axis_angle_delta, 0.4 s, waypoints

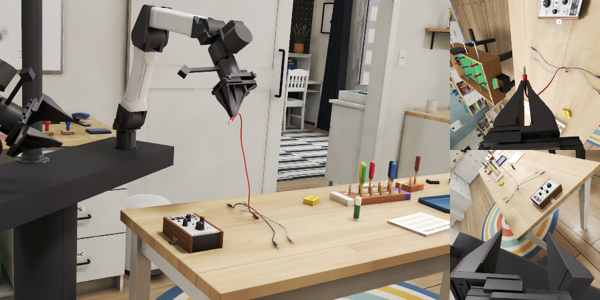R 208 -186 242, 64 58 -50, 26 -78 -57, 75. L 505 76 288, 56 -26 -79, -69 38 -61, 6. Camera 1003 -1159 475, -37 90 -21, 92 39 7

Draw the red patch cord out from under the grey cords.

right position: 0.0 0.0 0.0
left position: 1.2 3.3 1.5; rotation: 0.46 -0.87 -0.17 8.4; gripper: 0.1
